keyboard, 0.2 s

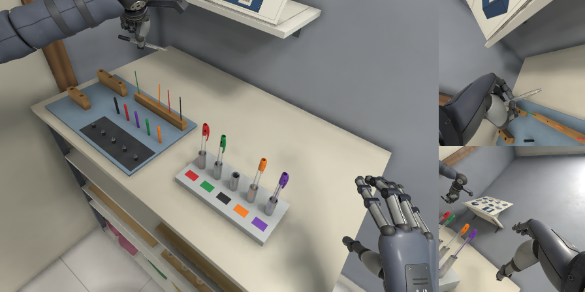R 257 372 215, -6 43 90, -3 -90 43, 96, tips 15 -12 123, 21 106 124, 4 106 125, -13 107 122, -28 104 102. L -184 347 694, -14 98 14, 13 16 -98, 0, tips 17 -36 107, 19 -53 108, 6 -44 64, -10 -42 58, -22 -41 52. Base. Camera 553, 6 72 69, 100 -8 0

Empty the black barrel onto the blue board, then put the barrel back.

L> a16 f7 w19 q6 l4
